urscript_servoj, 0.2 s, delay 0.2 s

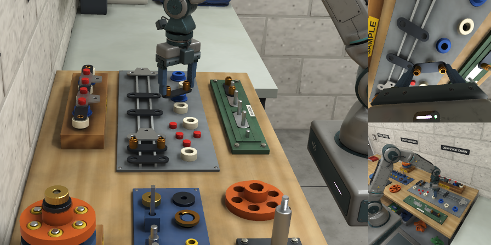R joints 22 29 -5 103 3 48 28, 512 -219 67, 0 -1 -100, -83 -56 0, 81. Torso joints 516. Base. Camera 643 1260 698, -9 -89 -44, -100 8 5
servoj([0.3763, 0.4995, -0.0944, 1.7985, 0.0520, 0.8433, 0.4880])
rq_move(66)
set_torso([0.516])
set_base([0.000, 0.000, 0.0000])

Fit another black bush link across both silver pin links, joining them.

servoj([0.5326, 0.3099, 0.0192, 2.0681, -0.0165, 0.7626, -0.1053])
rq_move(89)
